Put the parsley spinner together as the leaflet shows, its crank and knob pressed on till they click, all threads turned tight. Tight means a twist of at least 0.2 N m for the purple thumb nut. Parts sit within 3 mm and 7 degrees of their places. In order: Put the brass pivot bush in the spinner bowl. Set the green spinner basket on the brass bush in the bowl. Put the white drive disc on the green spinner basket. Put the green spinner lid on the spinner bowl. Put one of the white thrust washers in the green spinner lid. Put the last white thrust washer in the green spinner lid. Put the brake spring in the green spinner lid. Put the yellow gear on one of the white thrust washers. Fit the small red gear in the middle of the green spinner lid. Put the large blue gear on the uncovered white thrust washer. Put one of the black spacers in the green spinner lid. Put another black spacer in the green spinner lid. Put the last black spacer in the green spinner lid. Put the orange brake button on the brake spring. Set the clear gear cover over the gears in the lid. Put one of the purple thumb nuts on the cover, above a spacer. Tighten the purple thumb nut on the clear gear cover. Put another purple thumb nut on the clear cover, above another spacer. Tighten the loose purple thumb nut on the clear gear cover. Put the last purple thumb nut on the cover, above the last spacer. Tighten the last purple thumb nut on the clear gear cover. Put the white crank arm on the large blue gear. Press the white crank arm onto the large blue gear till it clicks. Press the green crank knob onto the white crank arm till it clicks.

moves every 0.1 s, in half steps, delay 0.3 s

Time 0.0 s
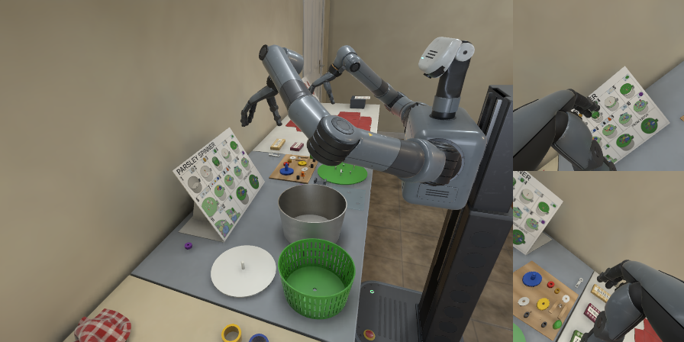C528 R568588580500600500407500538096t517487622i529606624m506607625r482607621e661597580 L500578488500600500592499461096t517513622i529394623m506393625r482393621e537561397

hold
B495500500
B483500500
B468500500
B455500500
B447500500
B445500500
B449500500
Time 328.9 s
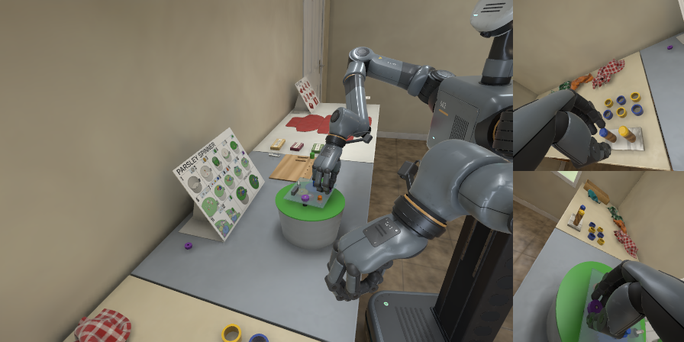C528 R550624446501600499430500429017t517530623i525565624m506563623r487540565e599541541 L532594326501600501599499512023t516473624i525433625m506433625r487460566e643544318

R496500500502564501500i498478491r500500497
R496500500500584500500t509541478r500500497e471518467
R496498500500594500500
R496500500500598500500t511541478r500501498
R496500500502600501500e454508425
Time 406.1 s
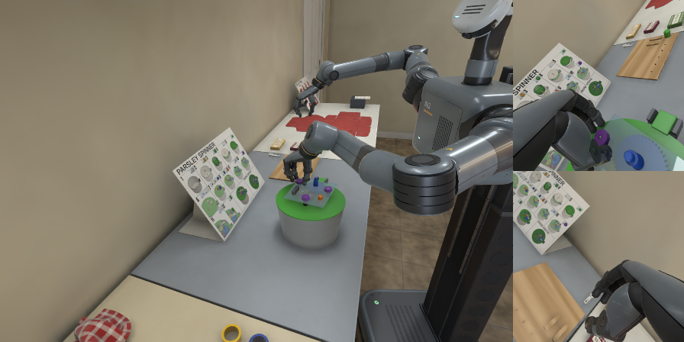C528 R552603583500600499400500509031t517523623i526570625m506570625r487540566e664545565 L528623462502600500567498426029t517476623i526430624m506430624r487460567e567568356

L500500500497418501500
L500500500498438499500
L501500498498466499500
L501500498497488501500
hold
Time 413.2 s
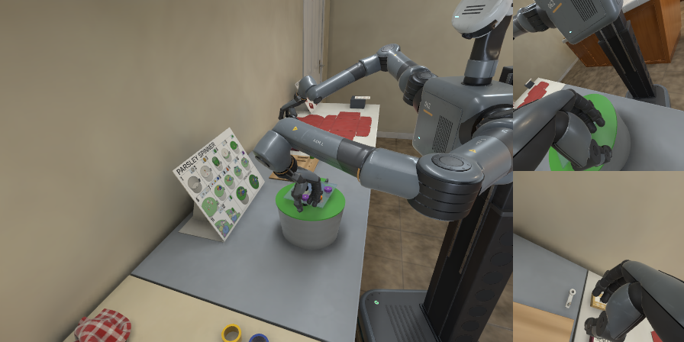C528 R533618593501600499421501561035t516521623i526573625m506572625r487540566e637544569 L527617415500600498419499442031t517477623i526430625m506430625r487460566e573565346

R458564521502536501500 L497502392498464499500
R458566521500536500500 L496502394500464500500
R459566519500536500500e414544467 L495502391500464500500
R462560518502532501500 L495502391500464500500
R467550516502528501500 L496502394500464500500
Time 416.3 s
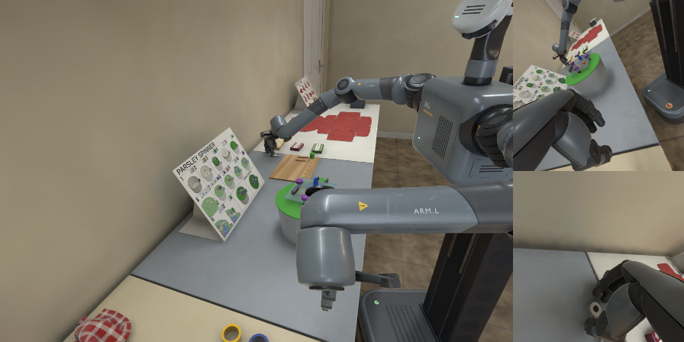C528 R508661604500600500470500595035t516521623i526573625m506572625r487540566e593571554 L524619343502600499490499400031t517477623i526430625m506430625r487460566e603556324

Rt500505500i500495500m500495500
hold
Rt500505500i500495500m500495500
Rt500504500i500495500m500495500
Rt500503500i500495500m500495500
Rt500503500i500495500m500495500
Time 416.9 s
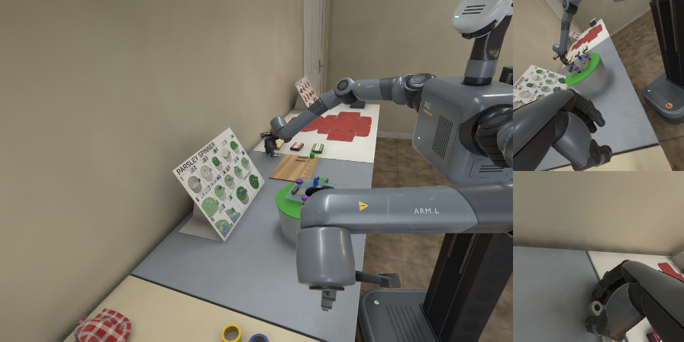C528 R508662604500600500470500595028t516525623i526569625m506569625r487540566e593571554 L524619343502600499490499400031t517477623i526430625m506430625r487460566e603556324

Rt500503500i500495500m500495500
Rt500504500i499495500m500495500
Rt500499500i499494500m500500499
Rt501505499i500497499m500497499
Rt502516495i500494497m500493496r500500498
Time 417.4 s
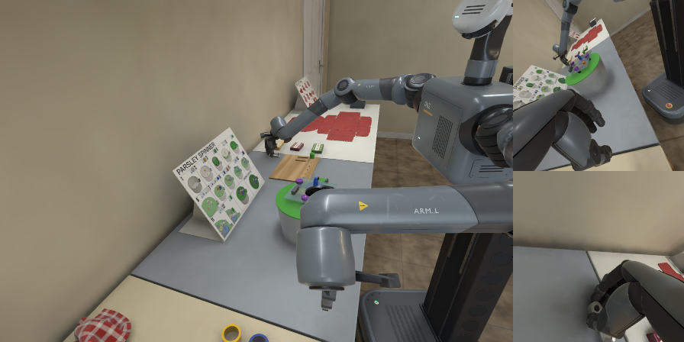C528 R508662604500600500470500595016t517529624i525561625m506562625r487540566e593571554 L524619343502600499490499400031t517477623i526430625m506430625r487460566e603556324

Rt502521494i500494497m500491497r500500497
Rt502519494i499493497m500491496r500500497
Ri499492497r500500497
Rm500490495r500500497
Rt501518494i499491497r500500497
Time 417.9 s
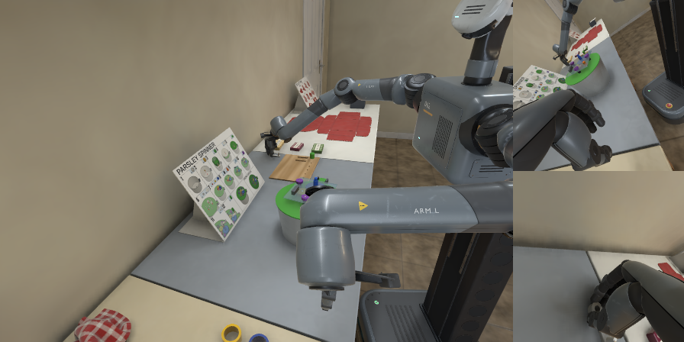C528 R508662604500600500470500595013t517531623i525559624m506560624r487540565e593571554 L524619343502600499490499400031t517477623i526430625m506430625r487460566e603556324

Rt501519494m500489496r500500497
R501488498500498500500t502520493
R501468492m500489495r500501498
R506456472500492500500t502521493i499491497r500501498e522448520
R515458441500484500500m500488495
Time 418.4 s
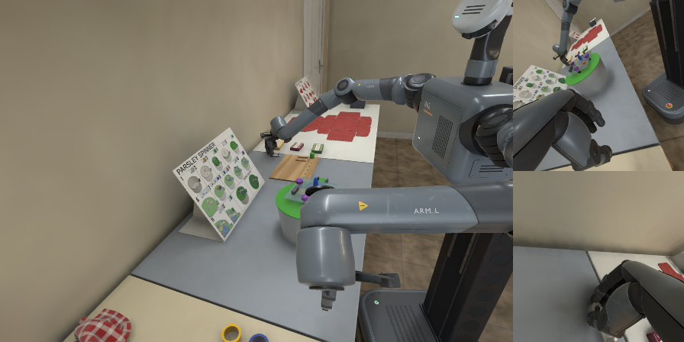C528 R508662604500600500470500595012t517531623i525559624m506560624r487540560e593571554 L524619343502600499490499400031t517477623i526430625m506430625r487460566e603556324

R521464417500478500500t502522492i499490496m500487494r500501499
R523468403500476500500t503524491i499489496
R523468399498474499500r500501499
R523470399498472499500m500486493e533466514
R523470397498472499500e530470511
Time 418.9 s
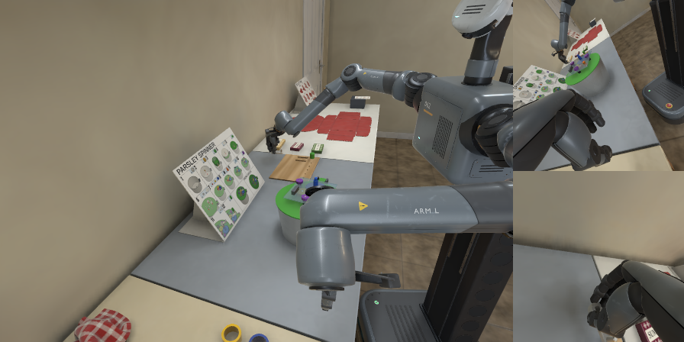C528 R511653593500600500460500591012t517531623i525559624m506560625r487541557e600559560 L524619343502600499490500400031t517477623i526430625m506430625r487460566e603556324

R522470396498474499500e526478509
R523470397498474499500e522478505
R523470397498474499500 Le499492502
R523470397499472497500
R521470398499472497500 L500498500
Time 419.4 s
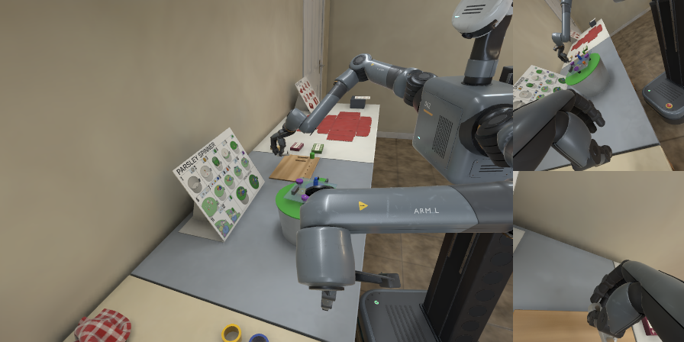C528 R518644564500600500438500579012t517531623i525559624m506560625r486542556e610551564 L524619343502600499490500400031t517477623i526430625m506430625r487460566e603556324

R523470399498474499500
R523470397500474500500
R523470397500474500500
R523470399498472499500e487486490
R523468399498472499500
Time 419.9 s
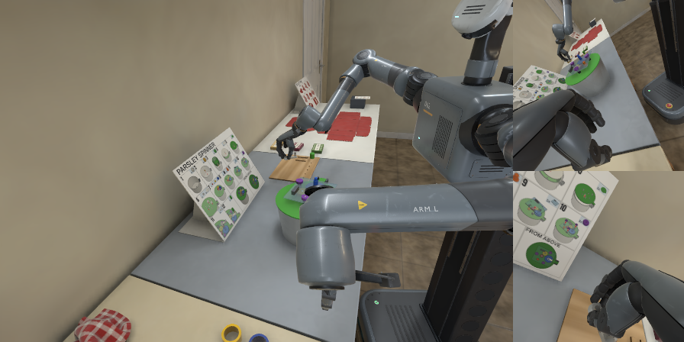C528 R525635533501600499419501559012t517531623i525559624m506560625r486542556e613546565 L524619343502600499490500400031t517477623i526430625m506430625r487460566e603555324

R523468397501474498500
R523470397501474498500
R523470399498474499500e469486480
R523470399498474499500e464484473
R523468399500472500500e461482470
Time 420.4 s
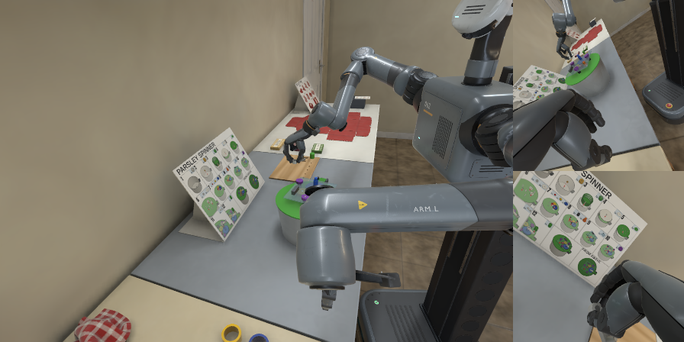C528 R530627508501600500408501539012t517531623i525559624m506560625r486542556e609544562 L524619343502600499490499400031t517477623i526430625m506430625r487460566e603555324

R524468399500472500500e462482468
R524470399500474500500e458482462
R523472403498476499500e459484460
R520472410498476499500e463484460
R517480427500480500500e469488462
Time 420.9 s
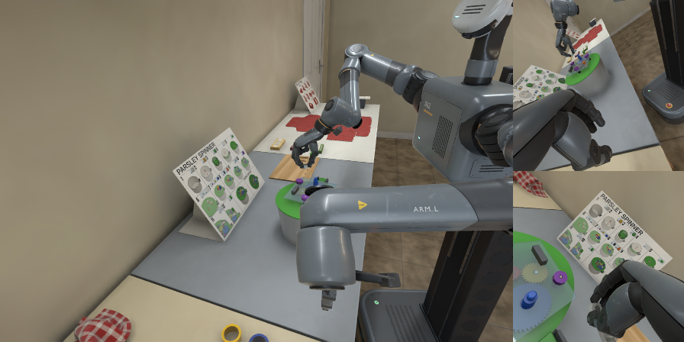C528 R537619480501600500401501514012t517531623i525559624m506560625r486542556e599539555 L524619343502600499490499400031t517477623i526430625m506430625r487460566e603555324

R513490445500484500500
R509498465498490499500
hold
R501500498
hold
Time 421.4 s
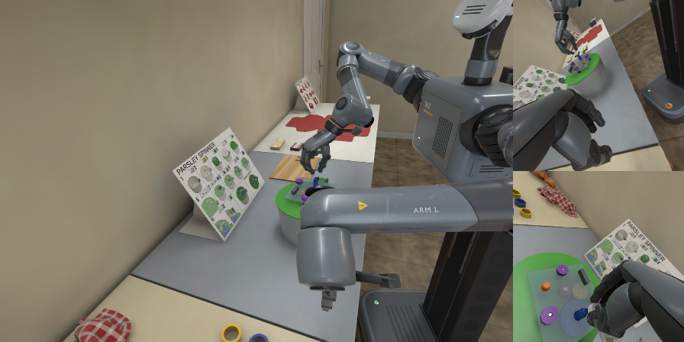C528 R542613457502600500400502493012t517531623i525559624m506560625r486542556e589536544 L524619343502600499490499400031t517477623i526430625m506430625r487460566e603555324

hold
R500508500
R502514501500502500500
R502514501
R502512501
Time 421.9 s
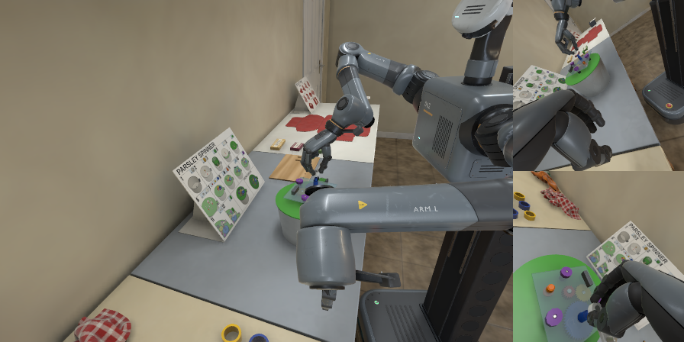C528 R542613456501600499400501492012t517531623i525559624m506560625r486542556e588536543 L524619343502600499490499400031t517477623i526430625m506430625r487460566e603555324

R500510500
R500508500
hold
hold
R500502500
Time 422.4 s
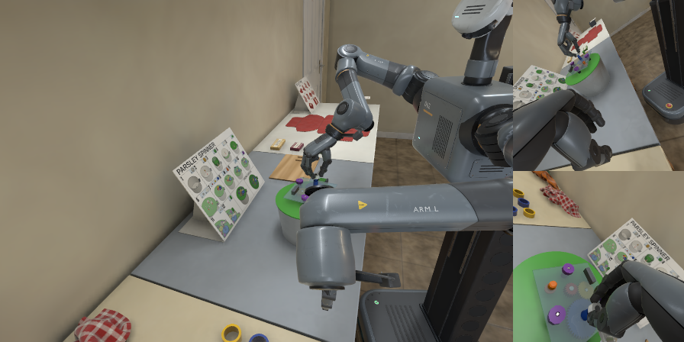C528 R542617456502600499400501493012t517531623i525559624m506560625r486542556e587538543 L524619343502600499490499400031t517477623i526430625m506430625r487460566e603555324

hold
hold
hold
Rt504535483i499484493m500480489
R500502500t503532486i499485494m500483491
Rt501511497i500495499m500494498
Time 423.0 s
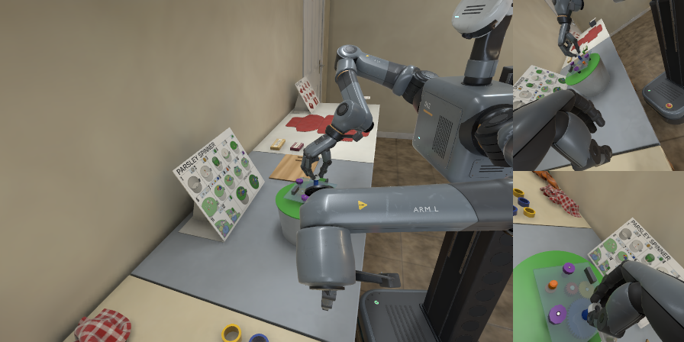C528 R542617456502600499400502493012t517531623i525559624m506560624r486542556e587539543 L524619343502600499490499400031t517477623i526430625m506430625r487460566e603555324

Rt500499500i500501500m500501500
Rt500498500i500502500m500501500
Rt500498500i500502500m500501500
Rt500498500i500502500m500502500
Rt500496500i501506500m500505499r500499502
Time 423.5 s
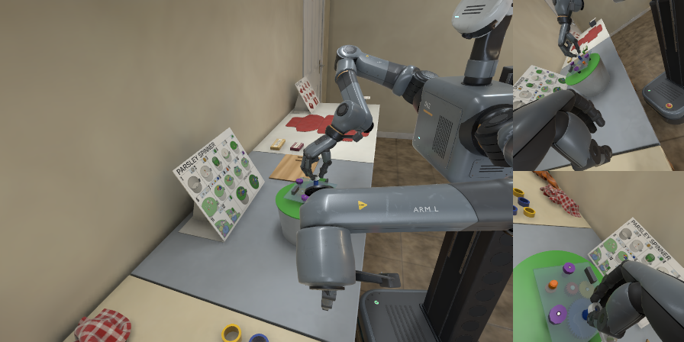C528 R542618456502600499400502493013t517530623i525559625m506561625r486542556e587539543 L524619343502600499490499400031t517477623i526430625m506430625r487460566e603555324

Rm500505499r500499505
Rt500499500m500503500r500499505
Ri500502500r500499506
Rr500499505
R499494502r500499504
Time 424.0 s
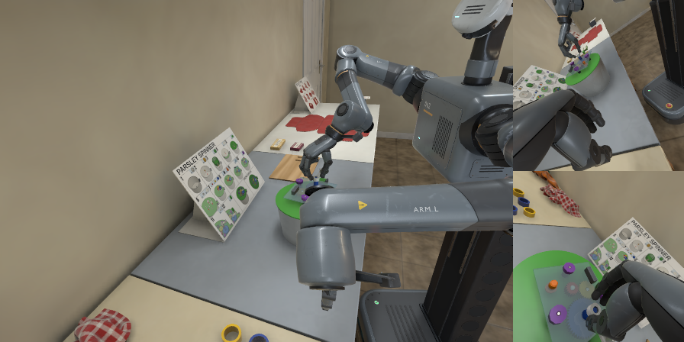C528 R542618456502600499400502493024t516526623i525565624m506567624r487541558e587539543 L524619343502600499490499400031t517477623i526430625m506430625r487460566e603555324

R501488503
R502484501r500500501
R502484501r500500501
R502490501
hold
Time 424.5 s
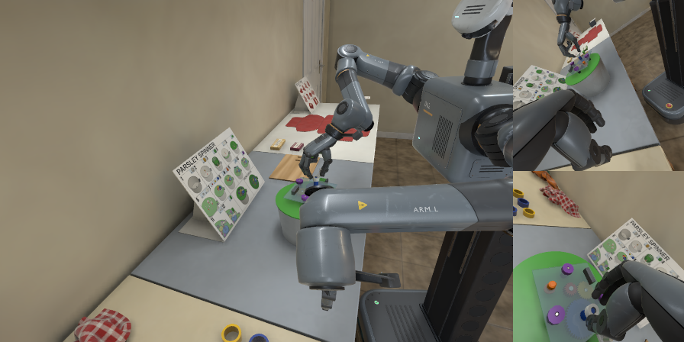C528 R542616457502600499400502493025t516526623i525567624m506568625r487540566e587538543 L524619343502600499490499400031t517477623i526430625m506430625r487460566e603555324

R500500500
Rt500502500i500498500m500497500
Rt500504500i500496500m500495500
Rt500504500i500496500m500495500
Rt500504500i500495500m500495500
Rt500504500i500495500m500495500
Ri500495500m500495500
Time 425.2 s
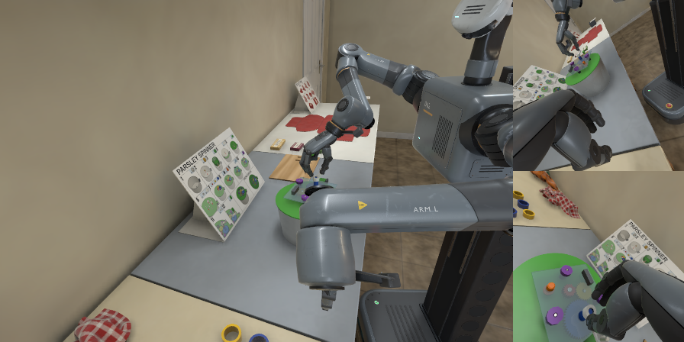C528 R542614457502600499400502493021t516528623i525565625m506565625r487540567e588537543 L524619343502600499490499400031t517477623i526430625m506430625r487460566e603555324

Rt500504500i500495500m500495500
Rt500504500i500495500m500494500
Rt500504500i500495500m500494500
Rt500504500i500495500
Rt500504500
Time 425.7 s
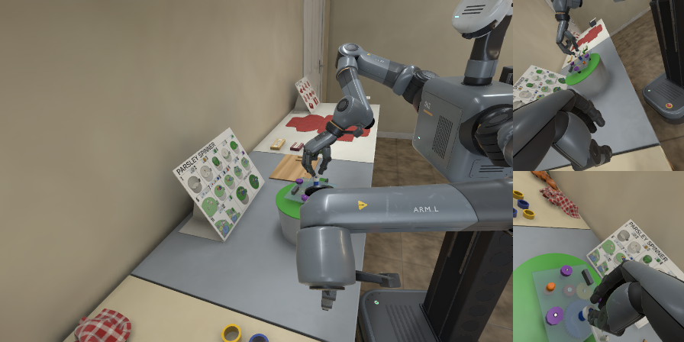C528 R542614457502600499400502493008t517534623i524558625m506557625r487540567e588537543 L524619343502600499490499400031t517477623i526430625m506430625r487460566e603555324

R500504500t500504501
R500510500t500503500
R500514500t501511496i499493497m500495497r500500499
R500514500t502517493i499490496m500492495r500500498
R500512500t504528486i499484493m500487492r500500497e496500494
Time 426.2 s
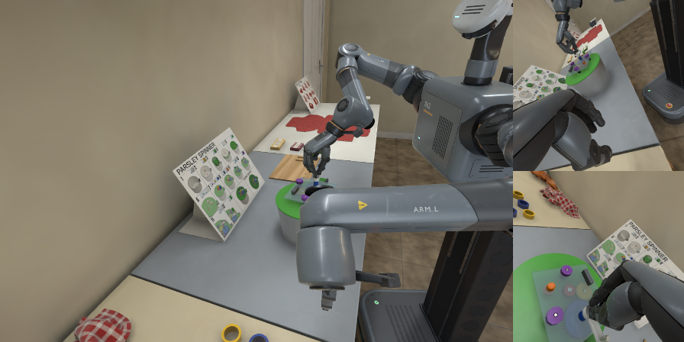C528 R542615457502600499400502493000t517539624i524552625m506551625r487540567e588537543 L524619343502600499490499400031t517477623i526430625m506430625r487460566e603555324

R502516501t508541474i498477488m500481487r500500497
R499522502r500500497
R498526504r500500497
R498526504t508538475m500484489r500500497
Rt508537476r500500497
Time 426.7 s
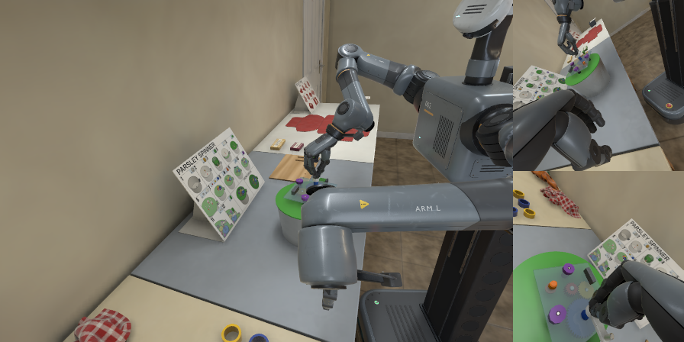C528 R543617456501600499400501493000t516543622i524550624m506547623r487540564e587538543 L524619343501600499490499400031t517477623i526430625m506430625r487460566e603555324

Ri498479489r500501497
hold
Rt507535479i498481490m500485491 L496502498
R498516504t506530483i499484491m500488492r500501499
R498508504t506526486i499486493m500489493
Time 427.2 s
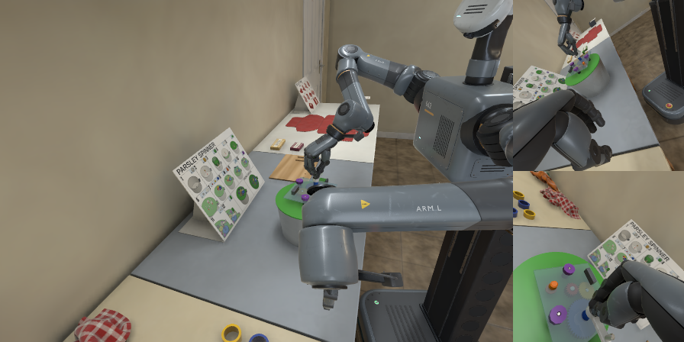C528 R542617456500600499400500493000t515544622i524549624m506547622r487540559e587539543 L525619343501600499490499400031t517477623i526430625m506430625r487460566e603555324

R498500504t505525488i499487494m500490494r500501499 L495500502
R501494503t505526487i499486494
R501494503t503516492i499493496m500497497r500500502
Rt502496499i501509500m500510500r500499505
R500498500t501482502i501515501m500519502r500499505
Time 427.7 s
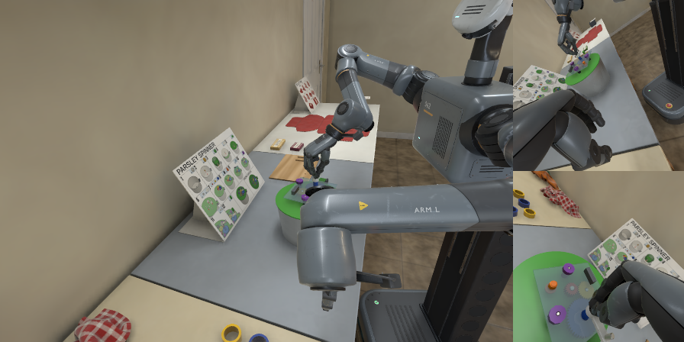C528 R542617456502600499400501493000t516544622i524551625m506547623r487542557e587538543 L524619343502600499491500400031t517477623i526430625m506430625r487460566e603555324

Rt500481502i501514500m500518502r500499506
Ri501510500r500499505 L500502500
Rr500499504
Ri500502500
Rr500500501
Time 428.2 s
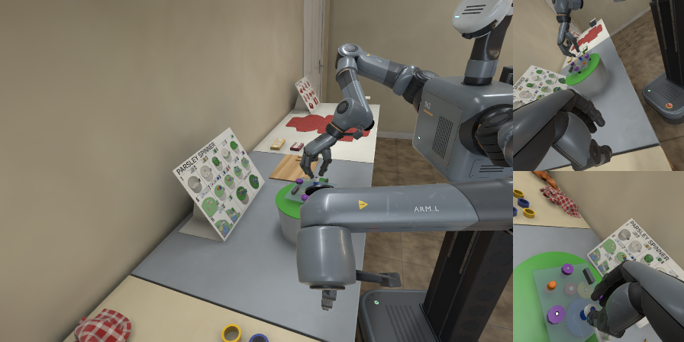C528 R542616457502600499400502493016t517531623i525564625m506564624r487541563e588538543 L524619343502600499490499400031t517477623i526430625m506430625r487460566e603555324

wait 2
R500506500
R501514503
R501516503
R500514500
R500508500
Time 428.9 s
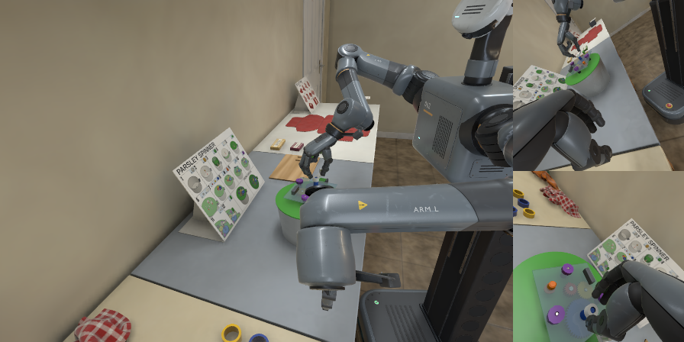C528 R542616457502600499400502493027t516525623i525569625m506569624r487540567e587538543 L524619343502600499490499400031t517477623i526430625m506430625r487460566e603555324

hold
hold
Rt500502500i500497500m500497500
Rt500505500i500495500m500495500
Rm500495500
Rt500504500i500495500m500495500
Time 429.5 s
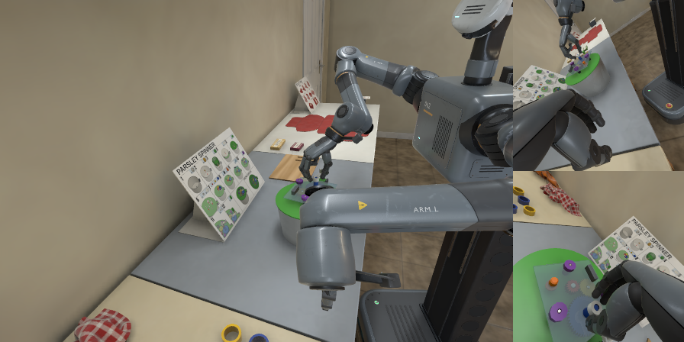C528 R542619457502600499400502493027t516525623i525569625m506569624r487540567e587540543 L524619343502600499490499400031t517477623i526430625m506430625r487460566e603555324

Rt500504500i500495500m500495500
Rt500499500i500495500m500495500
Rt501504499i500498499m500498499
Rt502515496i500494498m500495497r500500498
Rt503525491i499491496m500491495r500500497
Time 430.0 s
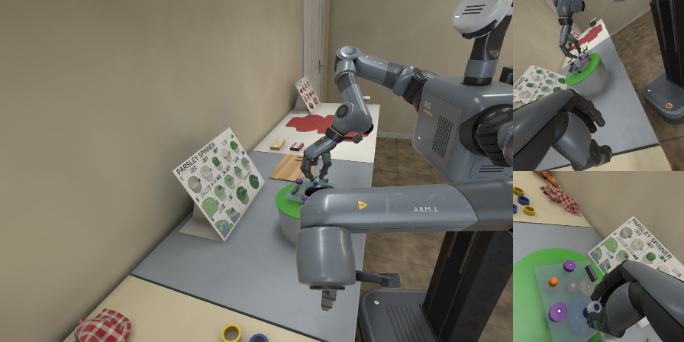C528 R542619457502600499400502493016t516530624i525562625m506562625r487540567e587540543 L524619343502600499490499400031t517477623i526430625m506430625r487460566e603555324

Rt503526490i499489496m500489495r500500497
Ri499487496m500488495r500500497
R500498500t503523491i499486495r500500497
R501496498r500500497
R501494498m500487494r500500497
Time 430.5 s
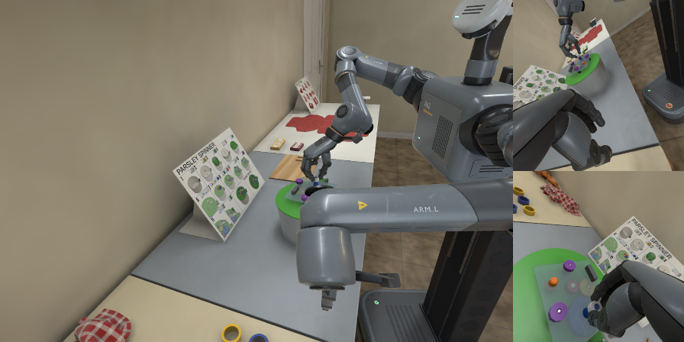C528 R542619457502600499400502493012t516533623i525561624m506561624r487540564e587540543 L524619343502600499490499400031t517477623i526430625m506430625r487460566e603555324

R503494497
Rr500501497
R501498498
hold
Rr500501499
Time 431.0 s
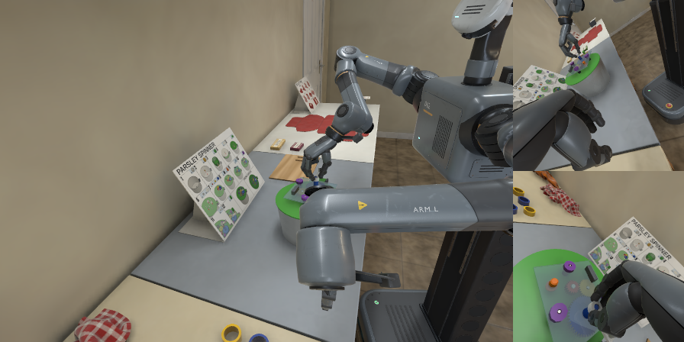C528 R543619457502600499400502493012t516533623i525561624m506561624r487540560e587539543 L524619343502600499490499400031t517477623i526430625m506430625r487460566e603555324

hold
hold
R500500500
R500504500
R502506501
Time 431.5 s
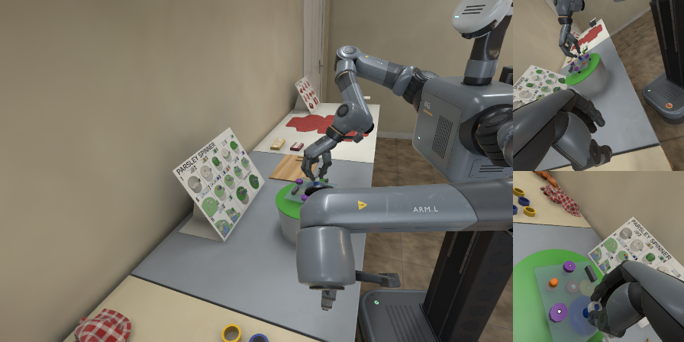C528 R543618456501600499400501493012t516533623i525561624m506561625r487542557e587539543 L524619343502600499490499400031t517477623i526430625m506430625r487460566e603555324

Rt503518494i499490497m500490496r500501500
R503502499t501506499i500497499m500497499r500501500
Rt500499500i500501500m500501500r500499500
R500502500t500499500i500501500r500499500
Rt500499500i500502500m500502500
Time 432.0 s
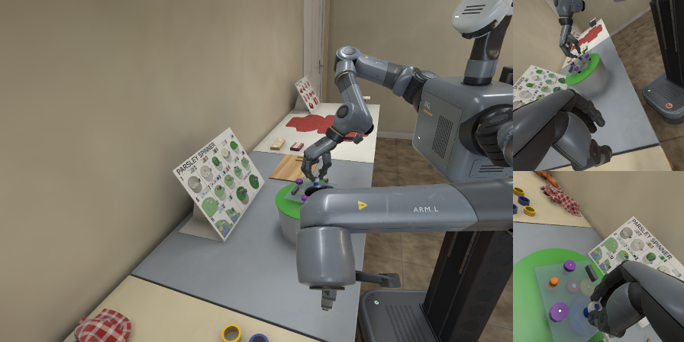C528 R543619456501600499400501493012t516533623i525561624m506561624r487542557e586540543 L524619343502600499490499400031t517477623i526430625m506430625r487460566e603555324

Rt500498500i500502500m500502500
Rt501495500i501506500m500506500r500500502
Rt501493500i501506500m500508500r500499505
Rt501495500m500505500r500498506
Rr500499506
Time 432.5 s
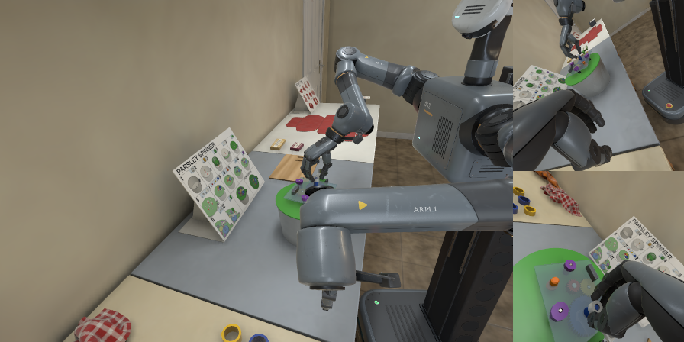C528 R543619456502600499400502493017t516530623i525563625m506563625r487542557e586540543 L524619343502600499490499400031t517477623i526430625m506430625r487460566e603555324

Rr500500505
hold
hold
R499478502t500497500i500503500m500502500
R497458507500502500500m500503500e516472503
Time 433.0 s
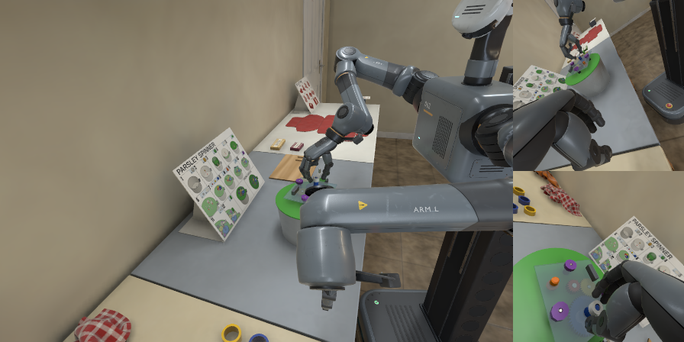C528 R543620456502600499400502493030t517524623i526570625m506570625r487540564e586540543 L524619343502600499490499400031t517477623i526430625m506430625r487460566e603555324

R491456526500508500500t500495500i500505500m500505500e527470514
R481464548500514500500t500498500i500502500m500502500
R472486575500520500500t500498500i500502500m500501500
R467510590500526500500
R469526596500528500500
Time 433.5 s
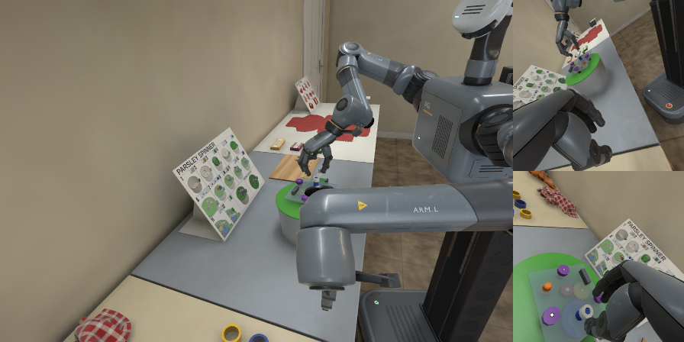C528 R542614458501600499400501494035t517521623i526572625m506573625r487540566e590536544 L524619343502600499490500400031t517477623i526430625m506430625r487460566e603555324

R473530595500526500500e536512533
R480532596502526501500e535510529
R485530594502528501500
R491532596500530500500
R494532598500530500500
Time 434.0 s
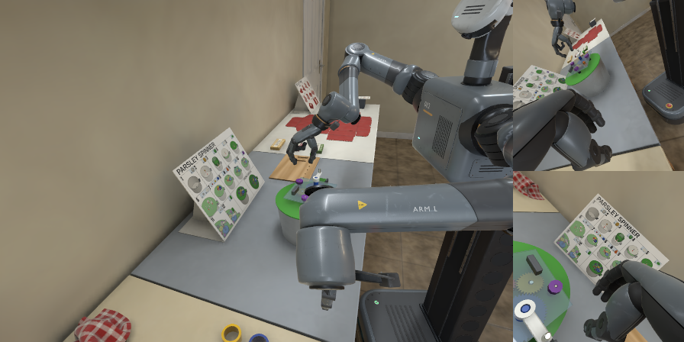C528 R534615482501600498402502518039t517519623i526575625m506574625r487540566e600538555 L524619343502600499490500400031t517477623i526430625m506430625r487460566e603555324

R500532600500530500500
R501530597500528500500e534508517
R508532597502530501500
R510530596502530501500
R517532595501530498500
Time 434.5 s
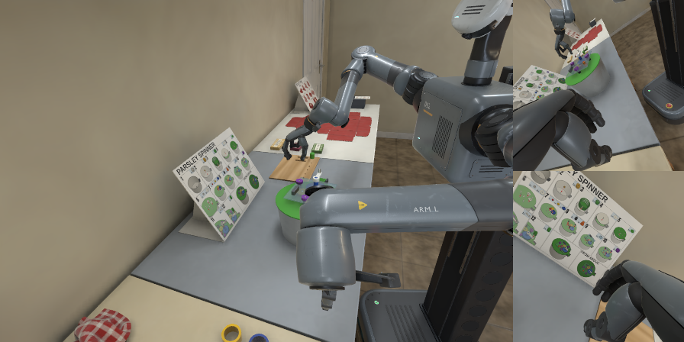C528 R531624508501600498410502544039t517519623i526575625m506574625r487540566e610543562 L524619343502600499490500400031t517477623i526430625m506430625r487460566e603555324

R522530595500530500500
R528530595500530500500
R532530592500528500500
R535530590502528501500
R540532588502530501500
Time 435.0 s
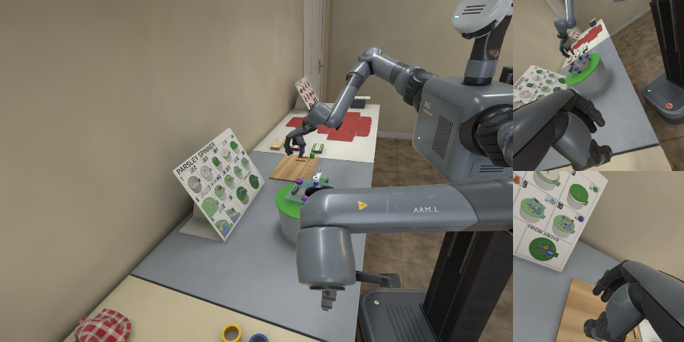C528 R535632535501600498426502568039t517519623i526575625m506574625r487540566e621545567 L524619343502600499490500400031t517477623i526430625m506430625r487460566e603555324

R545530587500528500500
R550528585500528500500
R555528583501528498500
R556528577500526500500
R551526568500524500500
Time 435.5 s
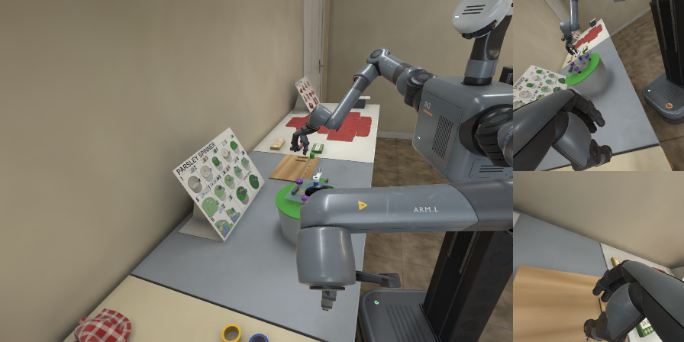C528 R544640557500600498445501584039t517519623i526575625m506574625r487540566e631547570 L524619343502600499490500400031t517477623i526430625m506430625r487460566e603555324

R545522561503520499500
R537516549502516501500
R527512534500512500500
R514506517
hold
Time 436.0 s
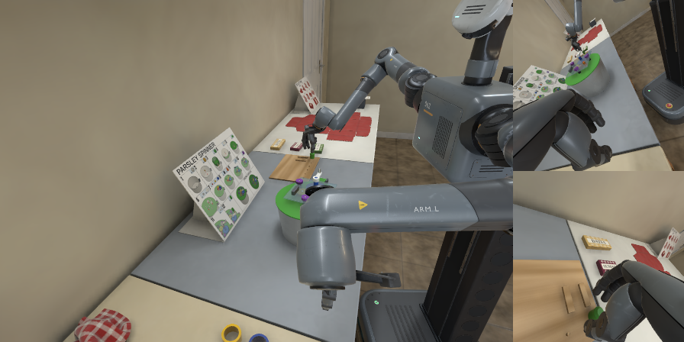C528 R559648580500600499469502595039t517519623i526575625m506574625r487540566e640547570 L524619343502600499490500400031t517477623i526430625m506430625r487460566e603555324

hold
hold
hold
hold
R498500499
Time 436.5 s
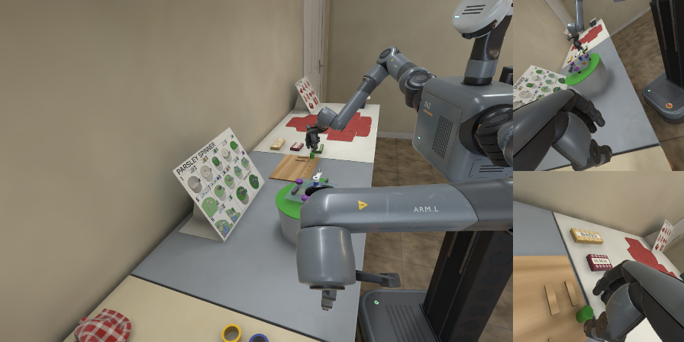C528 R563650584500600498474502597039t517519623i526575625m506574625r487540566e642547570 L524619343502600499490499400031t517477623i526430625m506430625r487460566e603555324

hold
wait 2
R503516499
R503532499500502500500
R502532501
R502524501
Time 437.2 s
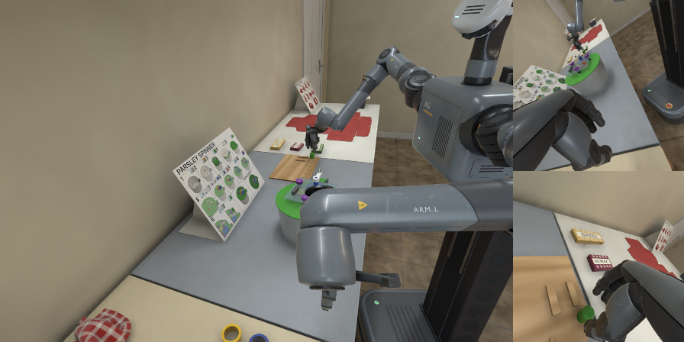C528 R563650584500600499474502597039t517519623i526575625m506574625r487540566e641547570 L524619343502600499490499400031t517477623i526430625m506430625r487460566e603555324

R502520501
R500516500
R500510500
hold
hold
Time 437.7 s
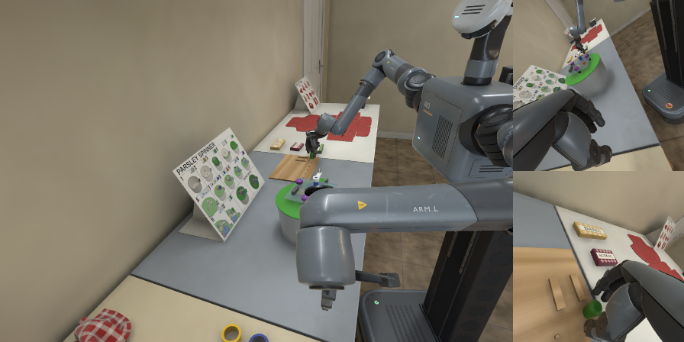C528 R563657584501600499475502597039t517519623i526575625m506574625r487540566e637549571 L524619343502600499490499400031t517477623i526430625m506430625r487460566e603555324

Rt500503500i500497500m500497500
Rt500505500i500495500m500495500
Ri500495500m500495500
Rt500504500i500495500m500495500
Rt500503500i500495500m500495500
Rt500503500i499495500m500495500
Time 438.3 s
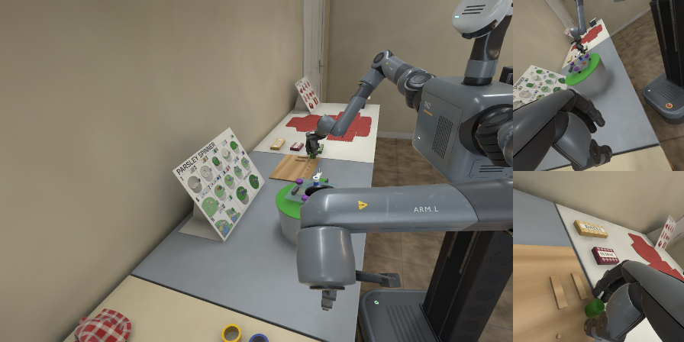C528 R563658584501600499475502597036t517520623i526573625m506573625r487540566e636550571 L524619343502600499490499400031t517477623i526430625m506430625r487460566e603555324

Rt500503500i499495500m500495500
Rt500504500i499495500m500495500
Rt500504500i499494500m500494500
Rt501500500i500499500m500499500
Rt502517495i499492497m500492496r500500499
